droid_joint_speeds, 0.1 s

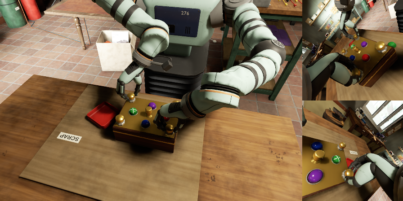R joints 128 37 -109 102 122 -103 166, 505 -76 114, -1 0 -100, 65 -76 0, 19, tips 13 23 104, 20 55 105, 5 54 105. L joints 88 37 -53 57 138 -98 -28, 607 74 114, 0 0 -100, 7 100 0, 19, tips 12 -24 104, 20 -56 105, 6 -55 105. Torso joints 211. Base. Camera 947 119 558, -68 -20 -70, -26 97 -2

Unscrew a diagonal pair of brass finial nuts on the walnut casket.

[-0.50, 0.68, 0.55, 0.70, -1.36, 0.53, -1.61, 0.96, 0.000, 0.000, 0.000, 0.000, 0.000, 0.000, 0.000, 0.000, 0.000, -0.13, 0.63, -0.34, 1.35, -1.37, 1.49, 1.97, 0.95, 0.000, 0.000, 0.000, 0.000, 0.000, 0.000, 0.001, 0.010, 0.002, 0.000, 0.000, 0.000, 0.00]
